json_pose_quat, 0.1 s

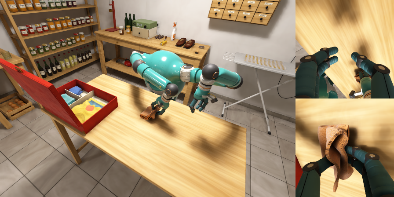R 444 157 49, -1 -35 -94, 0 94 -35, 5, tips 0 -18 146, 12 5 145, -12 3 146. L 438 395 194, -1 0 -100, 86 -50 -1, 28, tips 0 23 145, 12 -22 147, -12 -22 147. Base. Camera 1073 424 714, -69 -37 -63, -51 86 5
{"right": {"position": [0.444, 0.157, 0.049], "rotation": [0.007, -0.002, -0.984, 0.178], "gripper": 0.005, "thumb": [0.000, -0.018, 0.146], "index": [0.012, 0.005, 0.145], "middle": [-0.012, 0.003, 0.146]}, "left": {"position": [0.438, 0.395, 0.194], "rotation": [0.001, -0.867, -0.499, 0.004], "gripper": 0.028, "thumb": [0.000, 0.023, 0.145], "index": [0.012, -0.022, 0.147], "middle": [-0.012, -0.022, 0.147]}, "base": [0.000, 0.000, 0.000]}

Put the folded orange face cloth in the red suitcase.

{"right": {"position": [0.444, 0.154, 0.055], "rotation": [0.005, -0.002, -0.986, 0.169], "gripper": 0.000, "thumb": [0.000, 0.002, 0.136], "index": [0.012, -0.007, 0.140], "middle": [-0.012, -0.010, 0.140]}, "left": {"gripper": 0.027}}
